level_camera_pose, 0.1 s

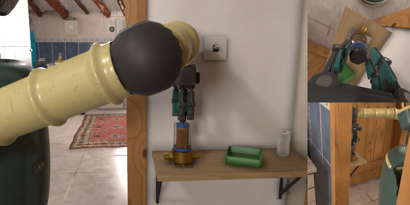R 94 206 946, 0 100 0, -24 0 97, 46. Camera 1194, 0 18 98, 100 0 0
R524552487500600500476500597046

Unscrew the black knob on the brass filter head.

R523552486500600500522500598046
